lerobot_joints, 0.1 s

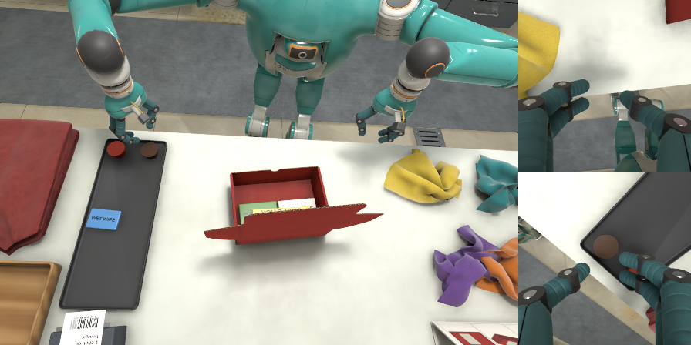R joints 97 83 -48 95 -84 104 -111, 531 -348 123, 2 1 -100, 85 -53 1, 32, tips 0 -25 145, 12 24 146, -12 24 147. L joints 106 84 -51 126 -74 100 -20, 414 228 137, 5 -1 -100, -1 -100 0, 34, tips 0 26 145, 12 -25 146, -12 -25 147. Torso joints 350. Base. Camera 884 -28 742, -44 -2 -90, -18 98 7
{"right_j1.pos": 97.1, "right_j2.pos": 83.3, "right_j3.pos": -47.5, "right_j4.pos": 94.6, "right_j5.pos": -84.4, "right_j6.pos": 103.8, "right_j7.pos": -111.2, "right_grip.pos": 26, "right_thumb_x.pos": 0.0, "right_thumb_y.pos": -25.4, "right_thumb_z.pos": 145.2, "right_index_x.pos": 11.5, "right_index_y.pos": 24.1, "right_index_z.pos": 146.3, "right_middle_x.pos": -11.5, "right_middle_y.pos": 24.2, "right_middle_z.pos": 146.7, "left_j1.pos": 106.3, "left_j2.pos": 84.0, "left_j3.pos": -50.6, "left_j4.pos": 126.3, "left_j5.pos": -73.6, "left_j6.pos": 100.1, "left_j7.pos": -20.0, "left_grip.pos": 27, "left_thumb_x.pos": 0.0, "left_thumb_y.pos": 25.9, "left_thumb_z.pos": 145.0, "left_index_x.pos": 11.5, "left_index_y.pos": -24.8, "left_index_z.pos": 146.3, "left_middle_x.pos": -11.5, "left_middle_y.pos": -25.1, "left_middle_z.pos": 146.7, "t1.pos": 349.6, "forward.pos": 0.0, "left.pos": 0.0, "turn_left.pos": 0.0}

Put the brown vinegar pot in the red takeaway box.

{"right_j1.pos": 97.2, "right_j2.pos": 83.2, "right_j3.pos": -47.5, "right_j4.pos": 94.7, "right_j5.pos": -84.3, "right_j6.pos": 103.9, "right_j7.pos": -111.1, "right_grip.pos": 26, "right_thumb_x.pos": 0.0, "right_thumb_y.pos": -25.5, "right_thumb_z.pos": 145.2, "right_index_x.pos": 11.5, "right_index_y.pos": 24.2, "right_index_z.pos": 146.3, "right_middle_x.pos": -11.5, "right_middle_y.pos": 24.3, "right_middle_z.pos": 146.7, "left_j1.pos": 106.3, "left_j2.pos": 84.2, "left_j3.pos": -50.5, "left_j4.pos": 126.5, "left_j5.pos": -73.5, "left_j6.pos": 100.0, "left_j7.pos": -20.0, "left_grip.pos": 27, "left_thumb_x.pos": 0.0, "left_thumb_y.pos": 25.9, "left_thumb_z.pos": 145.0, "left_index_x.pos": 11.5, "left_index_y.pos": -25.1, "left_index_z.pos": 146.4, "left_middle_x.pos": -11.5, "left_middle_y.pos": -25.3, "left_middle_z.pos": 146.9, "t1.pos": 349.6, "forward.pos": 1.2, "left.pos": -0.8, "turn_left.pos": 0.1}
